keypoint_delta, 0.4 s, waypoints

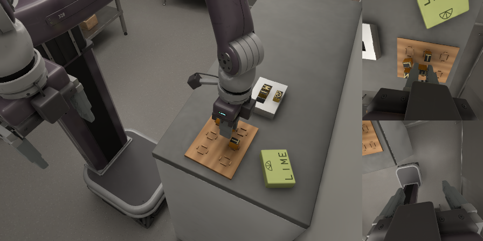R -212 341 238, 0 100 0, -53 0 -85, 94. L 90 518 368, 0 100 -1, -55 0 -83, 21. Camera 577, -4 79 61, 100 5 0

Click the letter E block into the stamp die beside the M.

R500500501499500499499499499 L547476559523500515478500487
